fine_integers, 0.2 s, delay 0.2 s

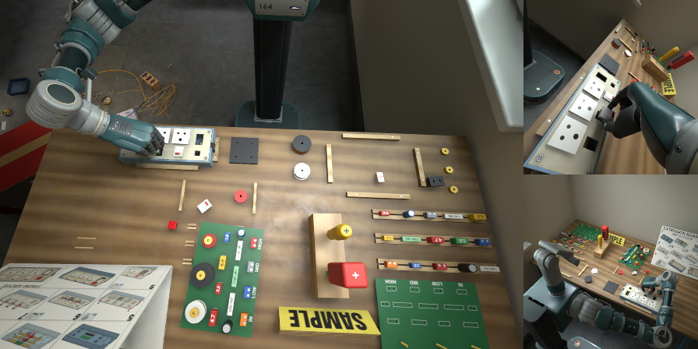R 452 -309 77, 1 1 -100, 1 100 1, 10, tips 15 30 124, 16 65 125, 7 45 63, -10 42 56, -22 42 51. Base. Camera 719 0 667, -33 -1 -95, -6 100 1
45185,-30869,7695,161,31355,196,968,1492,3023,12386,1611,6467,12523,685,4514,6282,-1044,4226,5591,-2215,4225,5076,0,0,0

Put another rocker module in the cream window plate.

45253,-30822,7330,297,31248,281,0,1792,4623,11986,1812,4863,12011,687,4517,6273,-1065,4247,5581,-2175,4225,5058,-2,-1,-2
